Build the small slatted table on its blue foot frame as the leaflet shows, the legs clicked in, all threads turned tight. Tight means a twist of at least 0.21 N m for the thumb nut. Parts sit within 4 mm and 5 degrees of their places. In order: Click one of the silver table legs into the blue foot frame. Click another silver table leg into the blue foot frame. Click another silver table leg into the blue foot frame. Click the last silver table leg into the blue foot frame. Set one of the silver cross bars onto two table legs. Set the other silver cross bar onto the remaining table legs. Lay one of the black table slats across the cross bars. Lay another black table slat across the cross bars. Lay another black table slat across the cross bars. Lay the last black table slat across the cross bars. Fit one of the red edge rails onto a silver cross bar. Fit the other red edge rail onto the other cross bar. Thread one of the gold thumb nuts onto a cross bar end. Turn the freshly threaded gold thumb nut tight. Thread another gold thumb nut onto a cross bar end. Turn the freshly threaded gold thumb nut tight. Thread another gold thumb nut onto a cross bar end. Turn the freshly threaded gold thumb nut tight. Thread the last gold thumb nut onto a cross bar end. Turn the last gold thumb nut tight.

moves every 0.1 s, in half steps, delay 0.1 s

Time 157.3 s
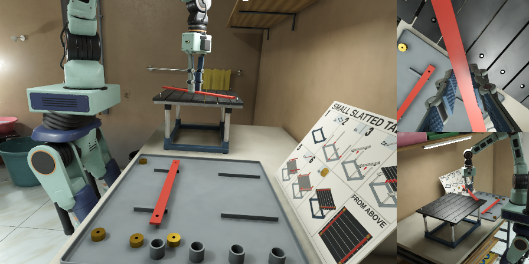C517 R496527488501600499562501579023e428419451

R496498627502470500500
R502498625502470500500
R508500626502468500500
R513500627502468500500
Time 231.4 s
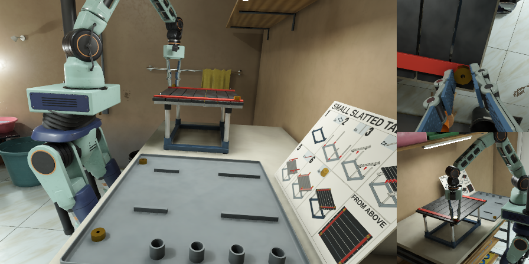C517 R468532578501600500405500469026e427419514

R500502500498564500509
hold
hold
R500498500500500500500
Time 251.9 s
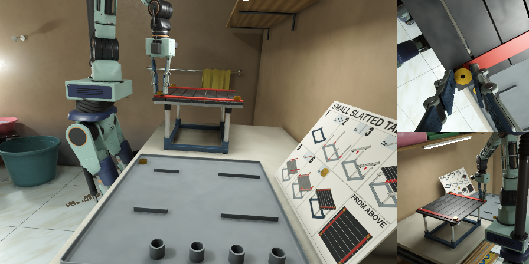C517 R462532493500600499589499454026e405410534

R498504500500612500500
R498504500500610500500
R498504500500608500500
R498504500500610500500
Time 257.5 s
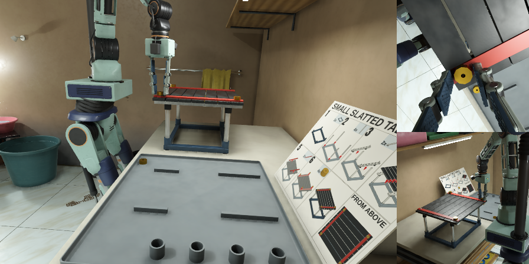C517 R462532493501600499600499492035e404410533

R500500500500394500500
R500500500500402500500
R500500500500438500500
R500500500500478500500
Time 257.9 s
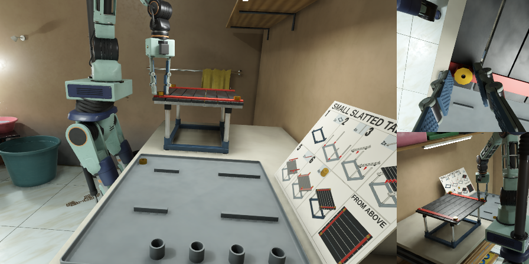C517 R462532493501600499585500552035e403410532

R500500500500496500500
R500500500500500500483
hold
hold
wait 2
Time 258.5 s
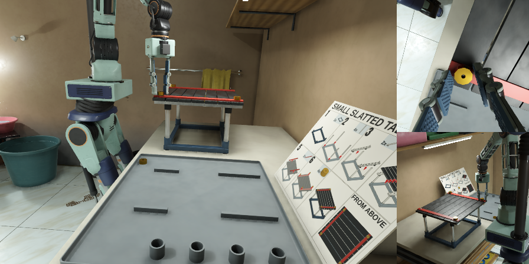C517 R462532493501600499583500556035e403410532

hold
hold
hold
hold
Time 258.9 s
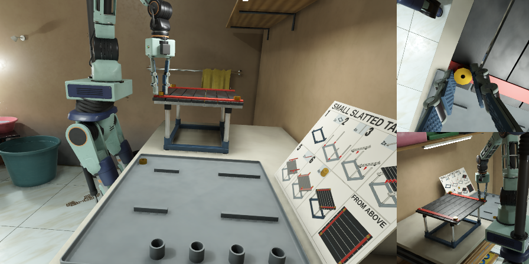C517 R462532493501600499583500556026e403410532

hold
R500500500500544500500
R500500500500588500500
R500500500500604500500
R500500498500606500500
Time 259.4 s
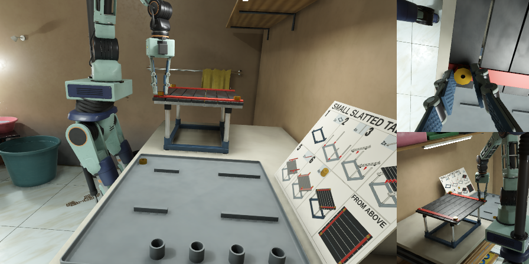C517 R462532493501600499598499517026e404410533

R498500499500606500500
R498500499500606500500
R498500499500608500500
R498500499500608500500
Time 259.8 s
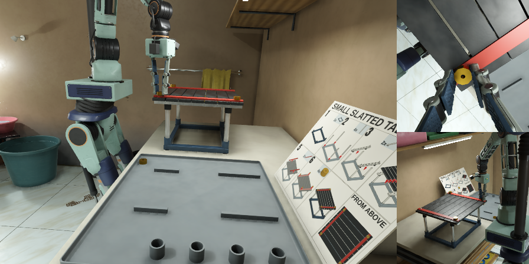C517 R462532493501600499581499442026e405410534

R498500499500606500500
R498502499502606500500
R498502499502604500500e498502499
R498502500500606500500
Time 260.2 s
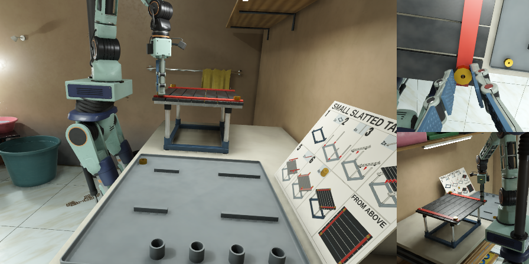C517 R462532493501600499515499401026e406410535

R498502500500606500500
R498502500500606500500
R498502499500606500500
R498502500500606500500
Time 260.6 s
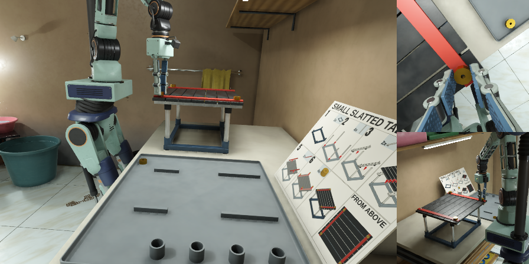C517 R462532493500600499448499415026e406410535

R498502500500608500500
R498502500500608500500
R498502500500606500500
R498502500500604498500
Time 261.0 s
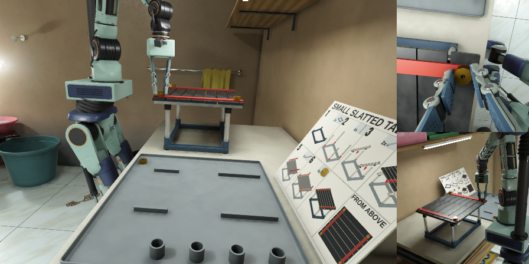C517 R462532493500600499401500488026e407410536

R498502500500606498500
R498502500500606498500
R498500500500608500500
R500500500500606500500
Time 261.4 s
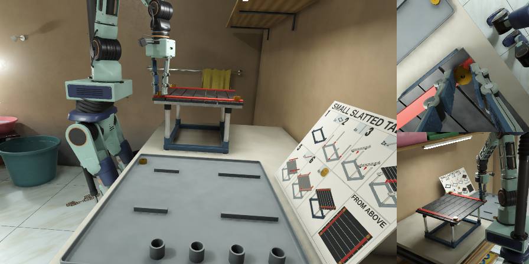C517 R462532493500600499422501562026e408410537

R500500500500606498500
R500500500500606498500e497498497
R500500498500606498500
R500500498500598498510
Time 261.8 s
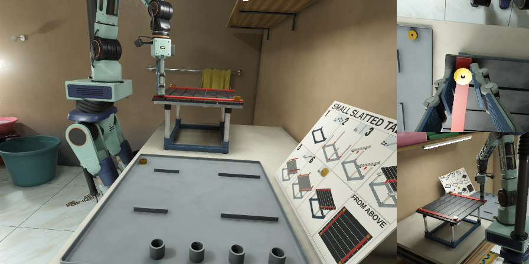C517 R462532493500600499490501600026e408410537

R500500500500564500509
R500500500
hold
hold
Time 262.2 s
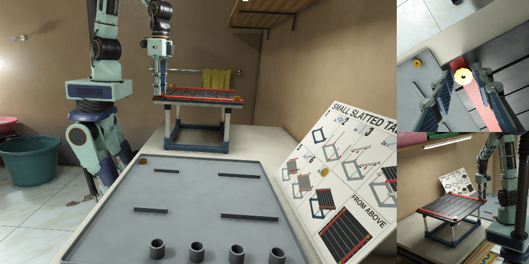C517 R462532493500600499528501596035e408410537

R500500500
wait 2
R500500500500456500500
R500500500500412500500
R500500500500394500500
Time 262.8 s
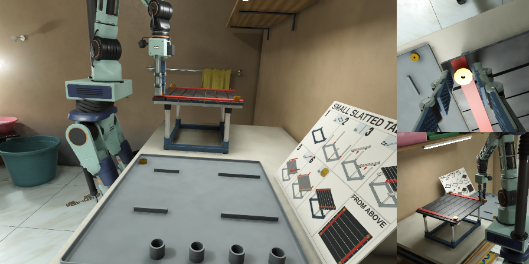C517 R462532493500600499496501600035e408410537

R500500500500392500500
R500500500500394500500
R500500500500394500500
R500500500500394500500
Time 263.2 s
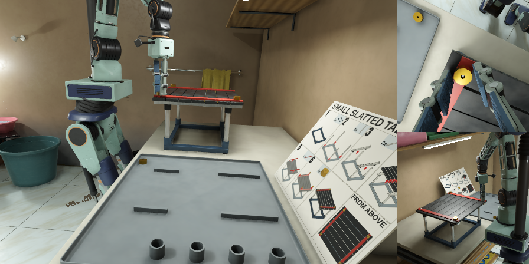C517 R462532493501600499425501567035e407410537

R500500500500394500500
R500500500500394500500
R500500500500394500500
R500500500500394500500
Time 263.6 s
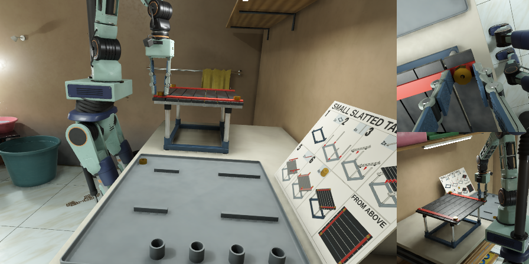C517 R462532493501600499400501503035e407410536

R500500500498394500500
R500500500498394500500
R500500500500392502500
R500500500500394502500
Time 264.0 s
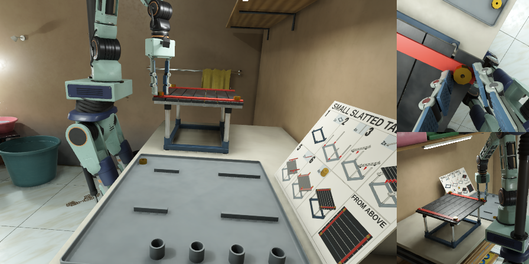C517 R462532493500600499436499423035e406410536

R500500500500394500500
R500500500500394500500
R500500500500392500500
R500500500500394500500e492500492
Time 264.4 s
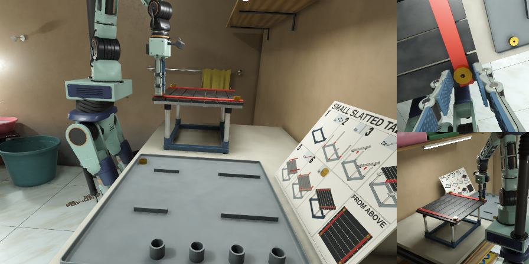C517 R462532492500600499510499401035e406410535

R500500500500394500500
R500500500500394500500
R500500500500392500500
R500500500498394500500
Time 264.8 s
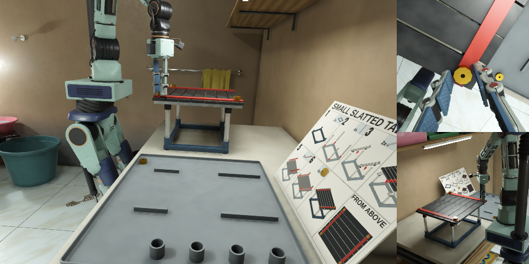C517 R462532493500600499579499438035e405410533

R500500500498394500500
R500500500500394500500
R500500500500400500500
R500500500500438500500
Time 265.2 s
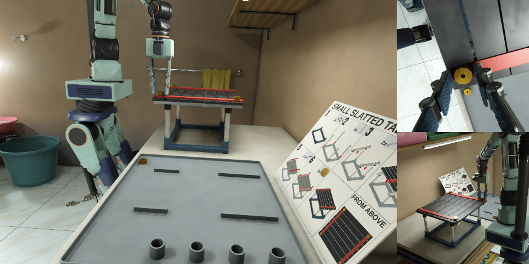C517 R462532492500600499599500512035e404410533

R500500500500480500500
R500500500
R500500500500500500483
hold
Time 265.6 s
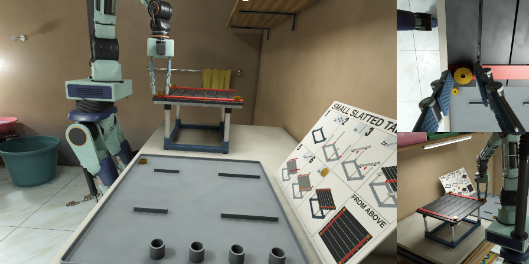C517 R462532492500600499598500521035e404410532

hold
hold
hold
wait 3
R500500500500546500500
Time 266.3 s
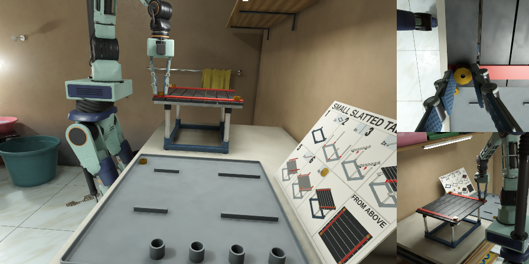C517 R462532493500600499598500521026e404410532

R500500500500590500500
R498502500500606500500
R498502500500608500500
R500502500500610500500
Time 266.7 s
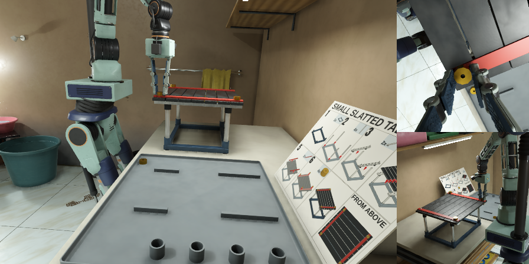C517 R462532493500600499595499468026e405410533

R500502500500608500500
R500502500500608500500
R498502500500608498500
R498502500500608498500
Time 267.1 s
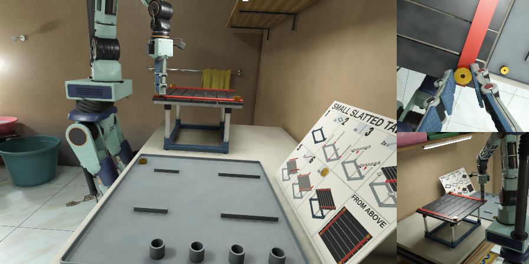C517 R462532493500600499533499405026e406410535

R500502500500610500500e500500498
R500502500500608500500
R500502498502610500500
R500502500502608500500
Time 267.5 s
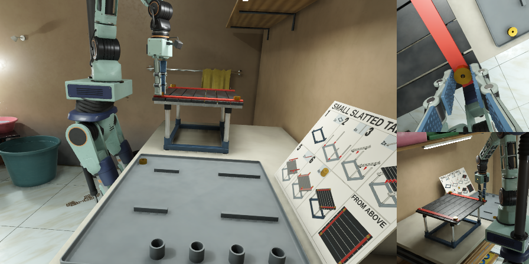C517 R462532493500600499454499411026e406410535

R498502500500610500500
R498502500500608500500
R500502498500608500500
R500502498500610500500
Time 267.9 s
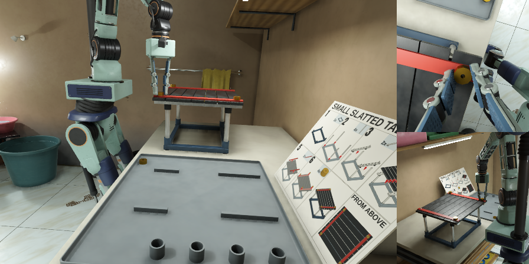C517 R462532493500600499404500473026e407410536

R498502500500608498500
R498502500500608498500
R500502498500608500500
R500502498500610500500
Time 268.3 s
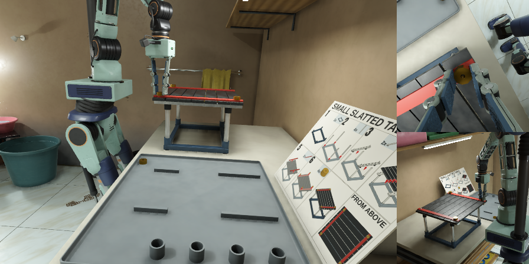C517 R462532493500600499410501543026e407410537

R498502499500608500500
R498502499500608500500
R498502500500610500500e498500499
R498502499500610500500
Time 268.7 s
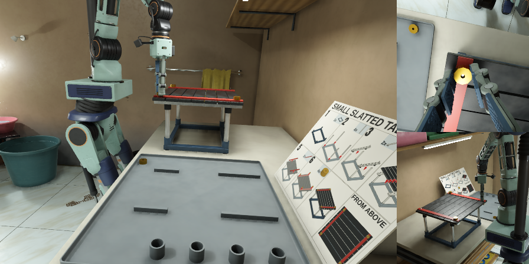C517 R462532493500600499480501598026e408410537

R498500499500600498510
R498500500500564500509
R500500500
hold
